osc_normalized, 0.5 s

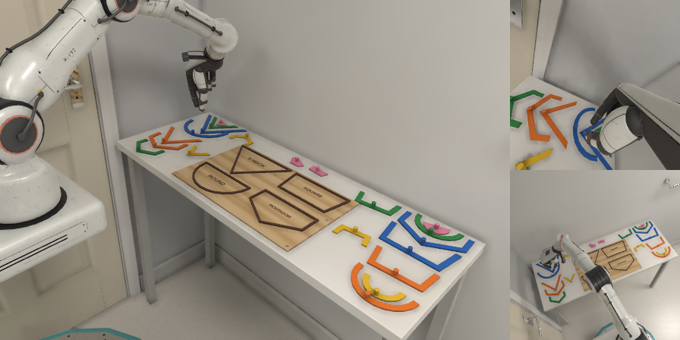R 752 222 128, 0 -1 -100, 30 95 -1, 5, tips 21 47 176, 23 85 178, 9 62 106, -14 57 94, -30 56 85. Base. Camera -182 -835 690, 66 56 -51, 66 -75 3

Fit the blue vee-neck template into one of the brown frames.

[0.111, 0.155, -0.370, -0.001, 0.007, 0.185, 0.91, 0.000, 0.000, 0.000, 0.000, 0.000, 0.000, 0.000, 0.000, 0.000, 0.000, 0.000, 0.000, 0.000, 0.000, 0.000, 0.000, 0.000, 0.000]
